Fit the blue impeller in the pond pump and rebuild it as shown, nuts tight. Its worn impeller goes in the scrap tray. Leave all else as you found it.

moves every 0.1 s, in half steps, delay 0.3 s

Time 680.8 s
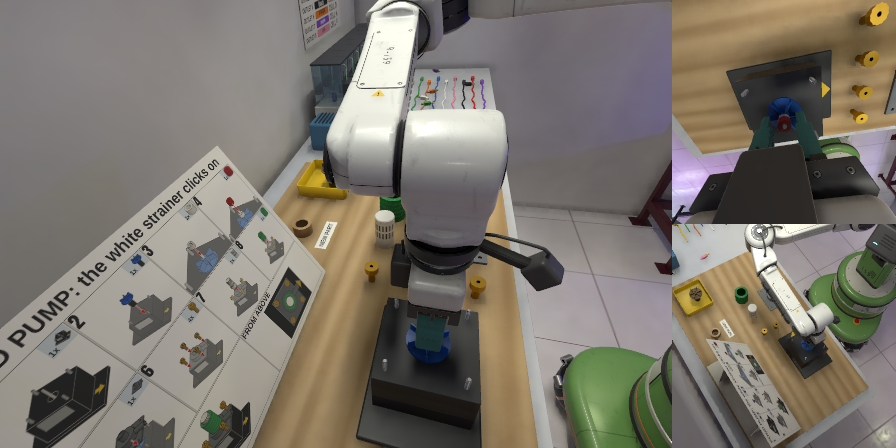C539 R524594308500600500529500596034e538515387

R520466545
R530474570
R537484587
R542494596
R543498598
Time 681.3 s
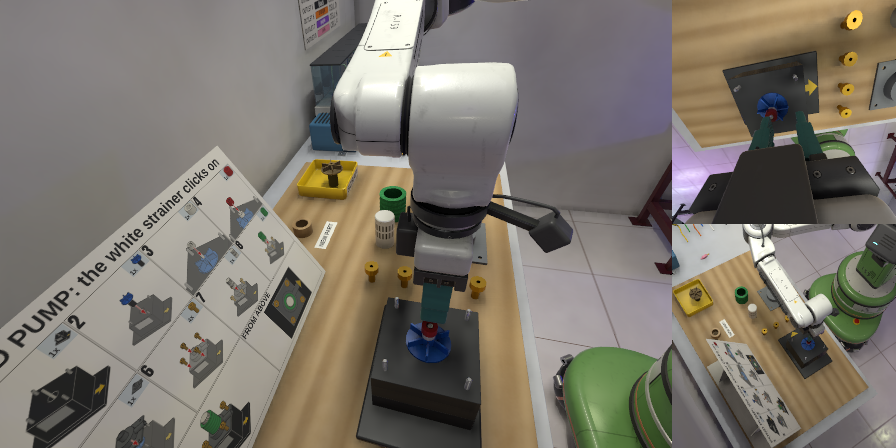C539 R527587315500600500529500596036e541510392

R543504598
R542508598e600494572
R542512596
R542516596
R540520595
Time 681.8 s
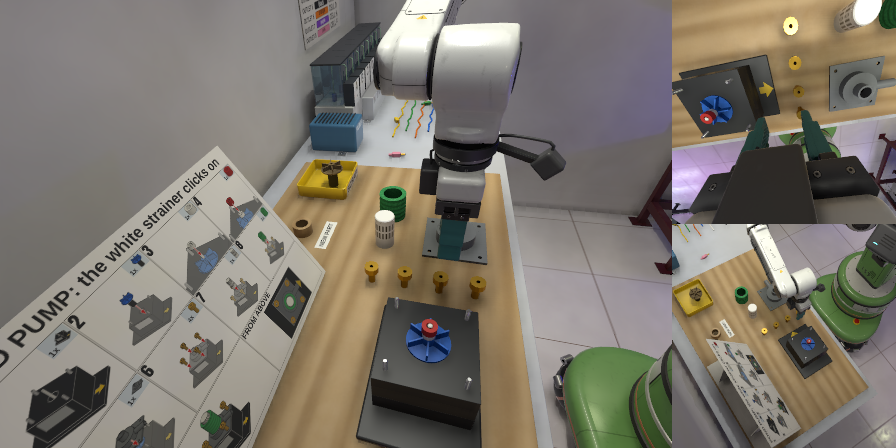C539 R538586340500600500529500596048e561505413

R541526593
R540536591
R535546585
R529560568
R520566545
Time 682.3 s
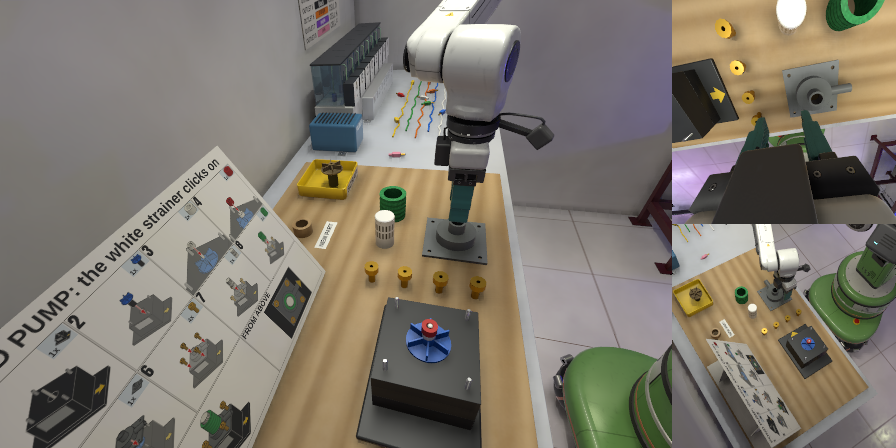C539 R550593367500600500529500596048e595503429

R509552522e520534505
R504528508
R502510501
hold
hold
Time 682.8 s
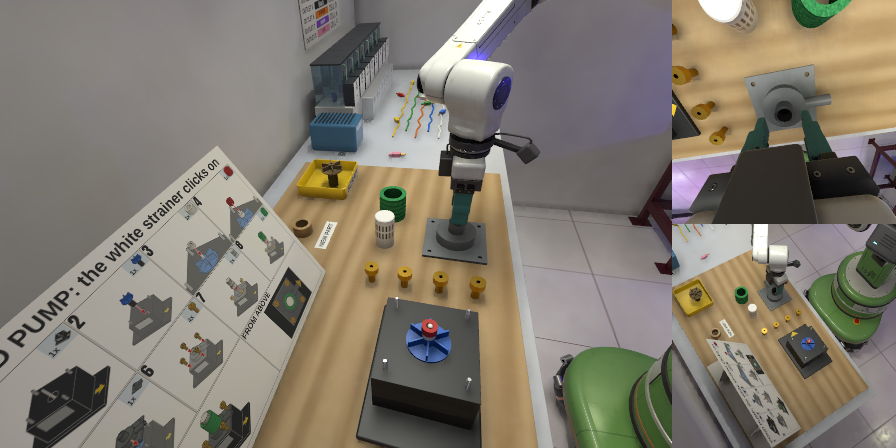C539 R554606377500600500529500596048e605509430

hold
R500500500
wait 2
R500514500
R500530500
R500538500
R498536499
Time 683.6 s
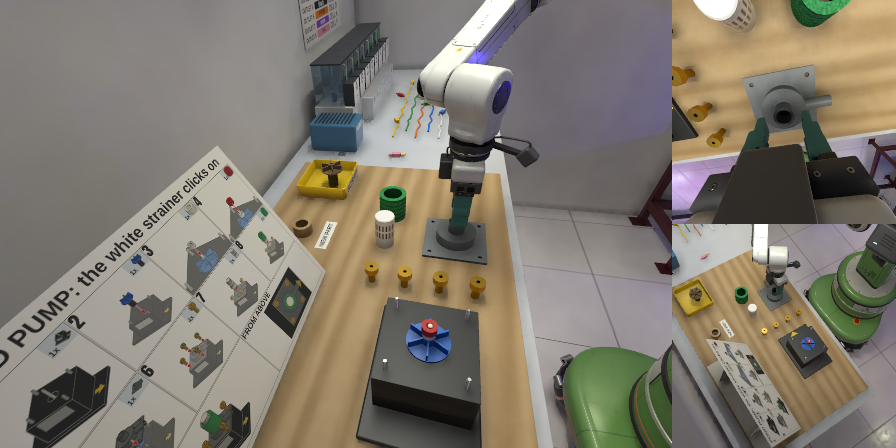C539 R555608377500600500529500596048e605511430

R500522500500502500500
R500508500
R500500500
R500500500500500500471
hold
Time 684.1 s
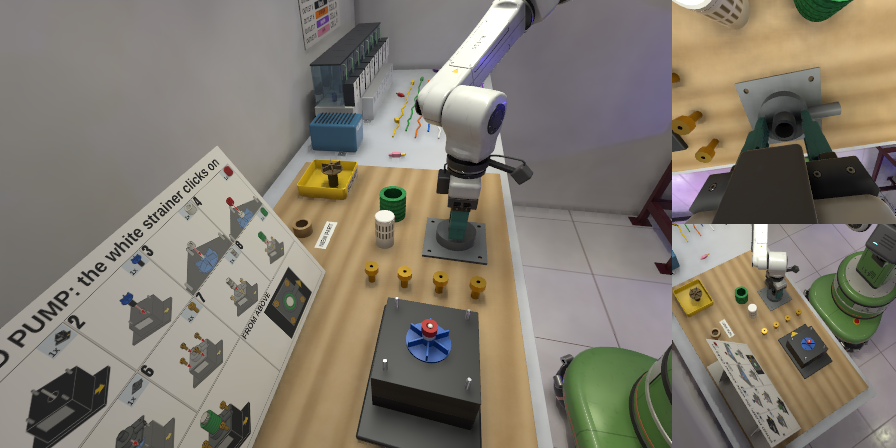C539 R555615378500600500530500596048e604515430

hold
hold
hold
hold
hold
hold
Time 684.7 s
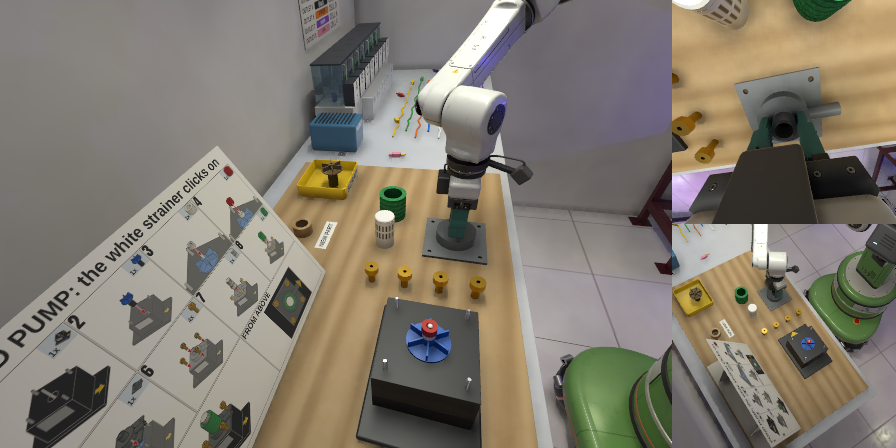C539 R555615378500600500530500595033e604516430

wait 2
R500492500
R499480497
R495452490
R491424478e491458501
R482412455e468460495
R472416435
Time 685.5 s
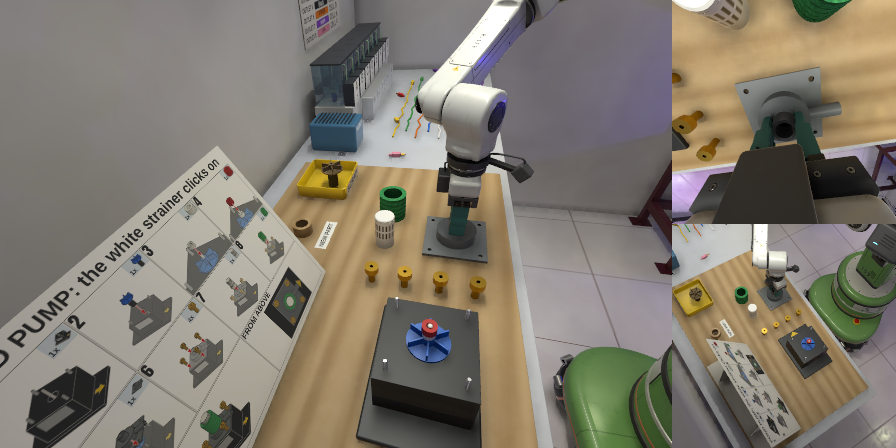C539 R554612377500600500530500595031e603512430

R465426420
R463436413
R462446406
R458452402
R457460400
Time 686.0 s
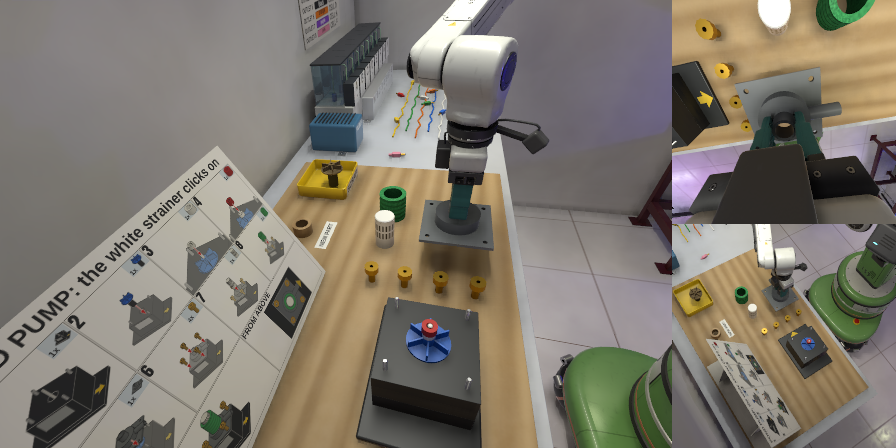C539 R548591362500600500530500595031e587504426

R456466397
R456470397
R456474397499498502500e405504421
R457482395e411510415
R456492397
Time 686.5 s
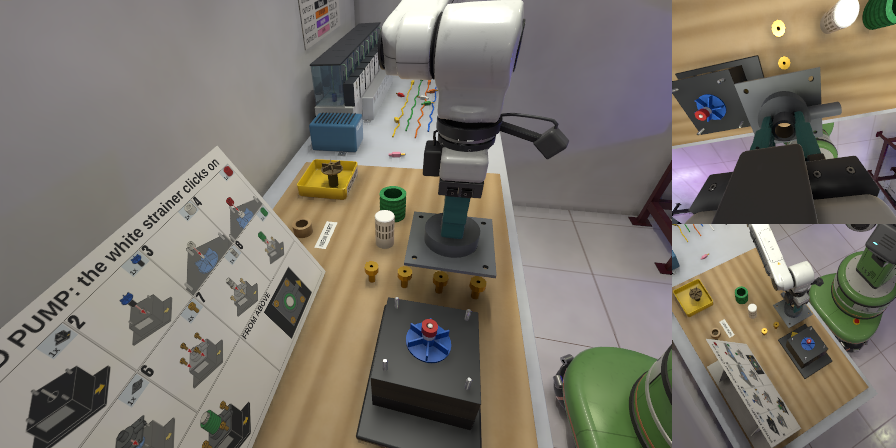C539 R537581336501600500530500595031e558502410

R463506413
R473514433
R485520465
R494516487
R500508500
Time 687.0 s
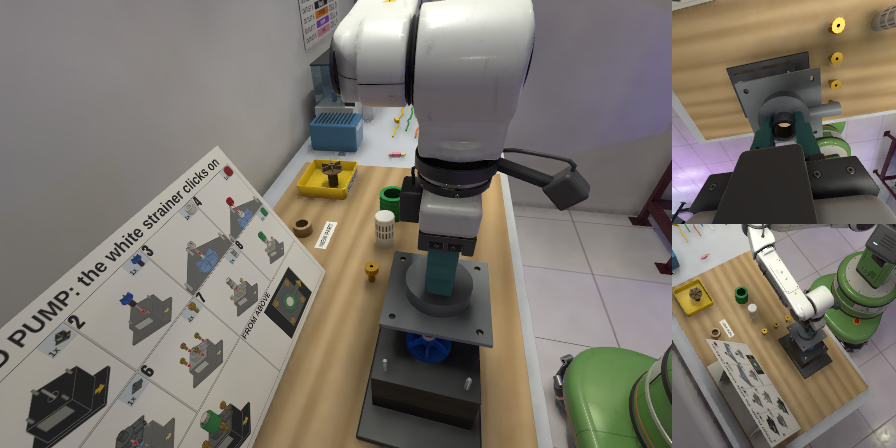C539 R526578313500600501529499596031e541504392

hold
hold
hold
R500508500
R500518500
